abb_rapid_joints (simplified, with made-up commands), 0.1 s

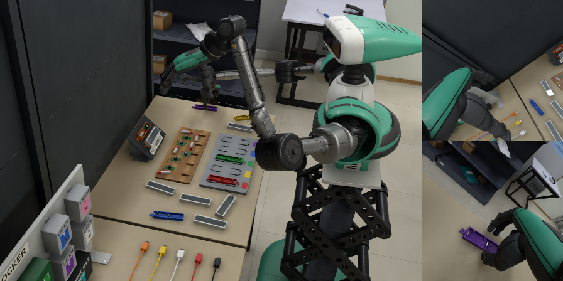R joints 65 37 -61 72 27 -105 107, 588 -346 869, 0 -3 -100, 12 -99 3, 39, tips 15 20 124, 24 74 125, 7 74 126, -10 40 66, -22 39 60. L joints 108 54 -41 83 71 -115 18, 480 366 1332, 0 0 -100, -100 0 0, 96, tips 15 12 123, 21 -106 124, 4 -106 125, -13 -107 122, -28 -104 102. Torso joints 265. Base. Camera 194 1429 1946, 16 -80 -57, -97 -24 6
T_ROB_R: MoveAbsJ [64.7,36.5,-60.8,72.3,27.0,-104.9,107.2], v10, fine, tool0;
T_ROB_R: g_MoveTo 39.3;
T_ROB_R: Set_thumb [15.0,19.9,124.3];
T_ROB_R: Set_index [24.2,74.0,125.4];
T_ROB_R: Set_middle [6.6,74.2,125.8];
T_ROB_R: Set_ring [-10.1,40.0,65.9];
T_ROB_R: Set_little [-21.6,39.1,59.7];
T_ROB_L: MoveAbsJ [108.0,54.3,-41.4,82.7,70.6,-114.8,17.8], v10, fine, tool0;
T_ROB_L: g_MoveTo 96.0;
T_ROB_L: Set_thumb [15.0,12.0,123.1];
T_ROB_L: Set_index [21.1,-105.7,124.2];
T_ROB_L: Set_middle [4.0,-106.2,125.3];
T_ROB_L: Set_ring [-12.5,-106.9,121.5];
T_ROB_L: Set_little [-28.1,-104.4,102.2];
Set_torso [265.3];
Set_base [0.0,0.0,0.0];

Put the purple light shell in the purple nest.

T_ROB_R: MoveAbsJ [64.1,36.2,-61.0,71.8,26.6,-103.8,107.4], v50, fine, tool0;
T_ROB_R: g_MoveTo 35.4;
T_ROB_R: Set_thumb [15.0,22.9,124.3];
T_ROB_R: Set_index [24.2,71.0,125.4];
T_ROB_R: Set_middle [6.6,70.2,124.8];
T_ROB_R: Set_ring [-10.1,40.1,66.1];
T_ROB_R: Set_little [-21.0,39.1,59.0];
Set_base [0.0,-0.2,0.0];
